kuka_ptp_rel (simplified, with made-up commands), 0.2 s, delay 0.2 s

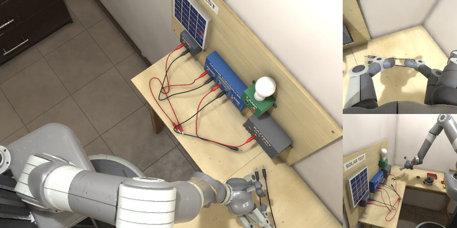R joints 50 42 19 127 24 -46 69, 575 -347 149, 63 -46 -63, -45 -87 19, 22, tips 0 -24 158, 30 125 157, 0 21 160, -30 125 157. Torso joints 843. Base. Camera 272 -275 1388, 15 26 -95, 85 -52 0

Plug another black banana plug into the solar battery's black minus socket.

PTP_REL {A1 -7.70, A2 -0.38, A3 0.66, A4 0.50, A5 11.94, A6 -3.26, A7 -0.35}
GRIP(21.4)
